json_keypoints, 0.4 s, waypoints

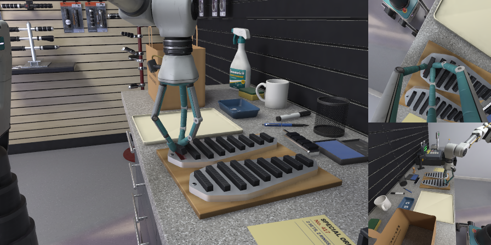R 511 -200 47, 0 1 -100, 99 15 0, 13, tips 0 -13 203, 15 6 201, 6 7 195. Base. Camera 432 -833 323, 13 94 -33, 99 -14 -1
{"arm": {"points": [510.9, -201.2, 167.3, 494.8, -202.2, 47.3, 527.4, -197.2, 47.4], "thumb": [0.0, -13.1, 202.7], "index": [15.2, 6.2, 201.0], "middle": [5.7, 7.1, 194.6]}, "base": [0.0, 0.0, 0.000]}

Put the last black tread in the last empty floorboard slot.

{"arm": {"points": [510.6, -202.6, 156.2, 500.1, -202.3, 36.2, 519.9, -199.5, 36.2], "thumb": [0.0, -3.1, 199.6], "index": [13.3, -12.1, 197.4], "middle": [6.8, 5.3, 193.6]}, "base": [0.0, -0.5, 0.000]}
